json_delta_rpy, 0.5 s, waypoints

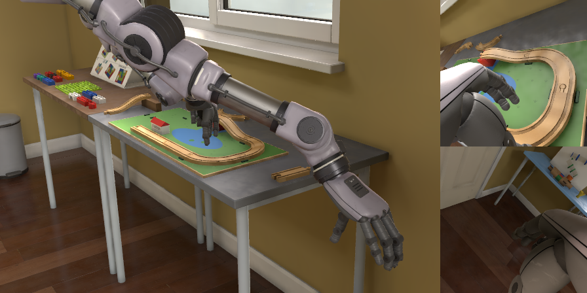R 618 74 824, 0 0 -100, 100 0 0, 96, tips 15 -12 123, 26 105 124, 5 106 125, -16 106 122, -40 102 103. L -12 365 831, 2 2 -100, 49 -87 -1, 57, tips 15 -11 124, 24 -83 126, 5 -83 125, -11 -40 66, -27 -37 59. Base. Camera 1027 -751 1332, -63 70 -33, 75 66 -4

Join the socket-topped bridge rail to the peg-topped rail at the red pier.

{"left": {"position": {"x": -0.2, "y": 0.0, "z": 0.0}, "thumb": {"thumb_x": -0.1, "thumb_y": 0.7, "thumb_z": 0.0}, "index": {"index_x": 0.5, "index_y": -0.2, "index_z": 0.0}, "middle": {"middle_x": 0.0, "middle_y": -0.9, "middle_z": 0.0}, "ring": {"ring_x": -0.1, "ring_y": -0.3, "ring_z": -0.2}, "little": {"little_x": -0.1, "little_y": -0.2, "little_z": -0.1}}, "base": {"forward": -22.9, "left": 12.9, "turn_left": 1.5}}
